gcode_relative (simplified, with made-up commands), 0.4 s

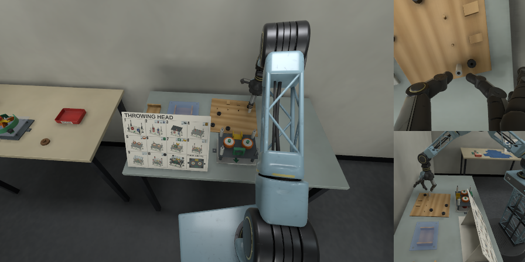R 824 -254 909, 0 0 -100, 84 -54 0, 29, tips 0 -27 176, 30 124 157, 0 25 178, -30 125 157. Base. Camera 15 194 1713, 61 -8 -79, -12 -99 0

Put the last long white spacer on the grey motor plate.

G91 G1 X-1.4 Y-0.1 Z-11.9 A0.0 B0.0 C0.0 S29.4
